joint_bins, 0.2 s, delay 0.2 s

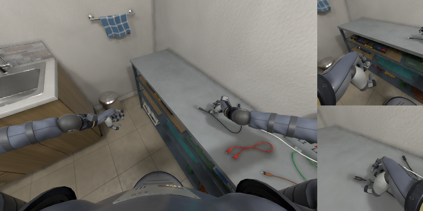R joints 78 77 -115 115 8 -38 140, 523 -345 49, 37 44 -82, 77 -64 0, 14, tips 17 27 106, 18 67 108, 6 44 74, -10 40 66, -22 39 59. L joints 74 78 -105 128 51 -20 69, 412 182 90, -10 -57 -82, -98 18 0, 13, tips 17 -27 107, 17 -67 107, 7 -44 74, -10 -40 66, -22 -39 60. Torso joints 751. Base. Head -2 52. Camera 126 -3 596, 62 -2 -79, -3 -100 0

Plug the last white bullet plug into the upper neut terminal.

133 145 129 127 141 144 108 38 128 128 128 128 128 128 128 128 128 128 128 128 128 128 128 128 128 128 128 128 128 128 36 128 128 128 128 128 128 128 128 128 128 128 128 128 128 128 128 128 128 128 128 128
